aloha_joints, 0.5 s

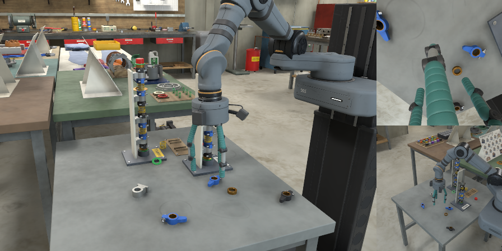R joints 40 -55 51 94 -3 41 1, 565 31 109, -3 7 -100, -4 -100 -7, 90. Torso joints 764. Base. Camera 1031 709 529, -47 -82 -34, -87 49 1
[0.693, -0.968, 0.888, 1.646, -0.054, 0.716, 0.022, 0.70, 0.764, 0.000, 0.000, 0.000]

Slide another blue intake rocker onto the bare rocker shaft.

[0.394, -0.599, 1.201, 1.104, -0.052, 0.875, 0.333, 0.70, 0.764, 0.000, 0.000, 0.000]
